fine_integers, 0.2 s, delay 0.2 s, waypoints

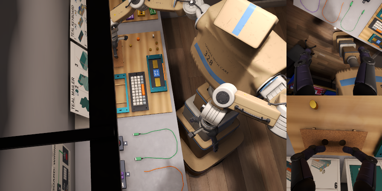R 327 -595 48, -1 0 -100, 47 88 0, 41, tips 0 -29 130, 0 28 130. L 353 207 472, 0 0 -100, 0 -100 0, 126, tips 0 75 146, 0 -74 147. Base. Camera 721 395 1633, -21 -37 -91, -83 56 -3
32688,-59483,4772,-7604,-30405,14,4116,0,-2929,12956,0,2847,13028,35286,20694,47239,-31411,-3,35,12610,0,7455,14602,0,-7401,14657,0,0,0

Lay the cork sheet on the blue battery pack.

32647,-59603,3858,-7468,-30441,21,4050,0,-2936,12955,0,2871,13031,35308,20749,47218,-31422,-3,20,12610,0,7455,14602,0,-7401,14657,20,14,-2
